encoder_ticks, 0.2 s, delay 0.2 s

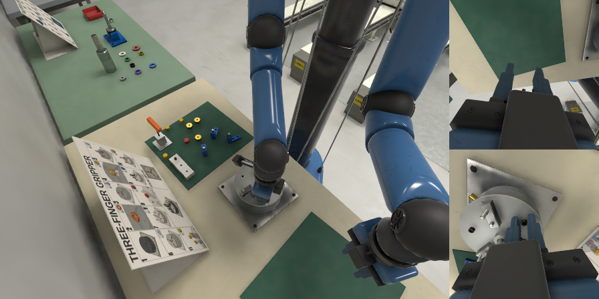R joints -45 37 40 1 -77 -68, 465 168 94, -1 0 -100, 92 39 -1, 15. L joints 27 19 93 0 -111 -56, 490 426 223, 0 0 -100, -48 -88 0, 35. Torso joints 834. Base. Camera 730 320 763, -37 -44 -82, -72 69 -5
1539,2464,2501,2055,1173,1273,15,2358,2260,3101,2049,783,1410,35,834,0,0,2048

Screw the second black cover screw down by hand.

1537,2465,2501,2050,1172,693,15,2358,2260,3101,2049,783,1410,35,834,0,0,2048
